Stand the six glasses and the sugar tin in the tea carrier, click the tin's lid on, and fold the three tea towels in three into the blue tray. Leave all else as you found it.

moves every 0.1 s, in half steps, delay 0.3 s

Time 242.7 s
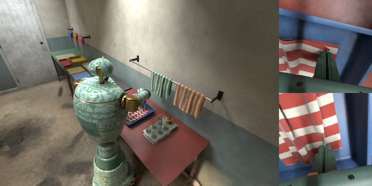C533 R511762583506600504437500578002e517673516 L466762543506600504437500578002e415662572

R510466485 L512464484501500502500
R514466483 L513466481
R515468481 L517468480
R517470478 L519470478
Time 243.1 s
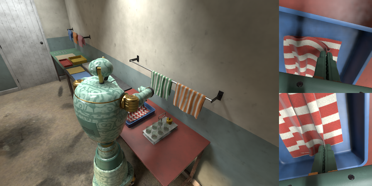C533 R513754581506600504437500578002e524667515 L468754541506600504437500578002e416657572

R517472478 L519470478
R517472478 L516470477
R515472479500500500500 L517470478
R513474480 L515474481
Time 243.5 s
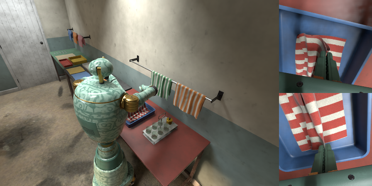C533 R516748577506600504437500578002e531661512 L472748537505600504437500578002e420653570

R511478482 L514478483
R509484487 L511484488
R507490494 L506490492
R501494498 L503494495
